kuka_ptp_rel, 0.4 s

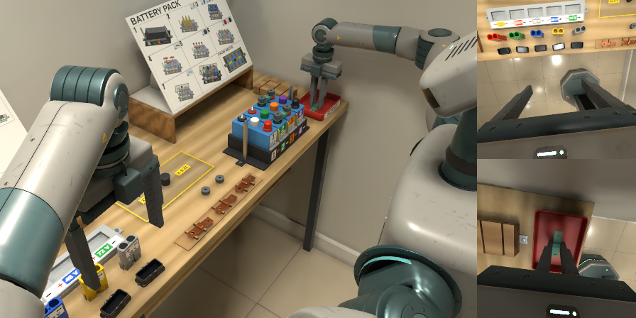R joints 93 77 -99 75 -88 84 -88, 534 -693 21, 0 0 -100, -100 7 0, 19. L joints 124 56 -92 119 -60 103 -113, 451 286 292, 0 0 -100, 0 -100 0, 128. Torso joints 617. Base. Camera 81 565 803, 41 -67 -62, -85 -53 0

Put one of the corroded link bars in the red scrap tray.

R: PTP_REL {A1 -0.07, A2 -0.07, A3 0.00, A4 -0.25, A5 0.08, A6 -0.03, A7 -0.19}
R: GRIP(33.8)
